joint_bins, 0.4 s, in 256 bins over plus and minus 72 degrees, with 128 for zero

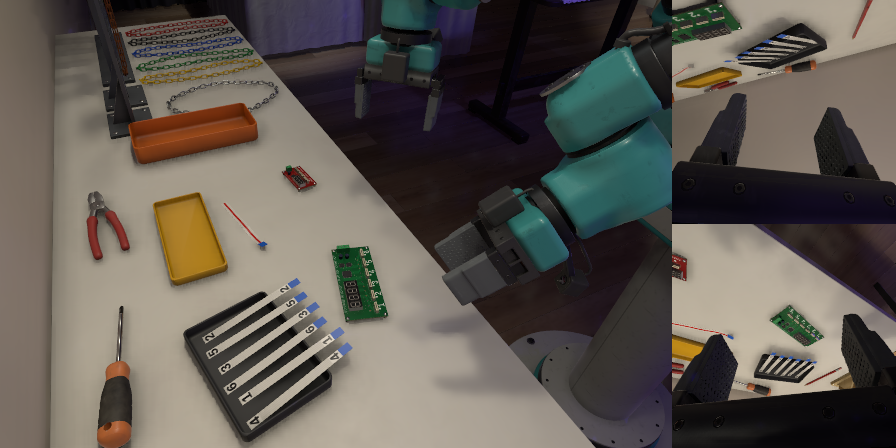R joints -13 33 101 -19 45 -25, 636 -171 193, 9 13 -99, -77 64 2, 94. L joints -16 39 108 48 -24 -79, 678 106 150, 79 -12 -61, 37 88 30, 62. Camera 912 395 517, -23 -72 -66, -95 30 1

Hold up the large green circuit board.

133 136 110 154 144 182 255 126 133 119 153 124 159 168
